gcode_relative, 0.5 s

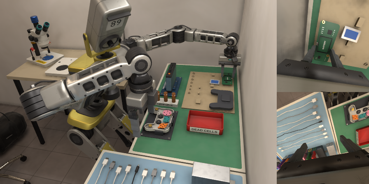R 354 -317 247, 0 0 -100, 0 100 0, 110. L 545 424 29, 0 0 -100, -99 -11 0, 48. Base. Camera 607 -848 738, -37 75 -54, 92 39 -9

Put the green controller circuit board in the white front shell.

T2 G91 G1 X0.0 Y0.0 Z0.0 A0.0 B0.0 C0.0 S34.0
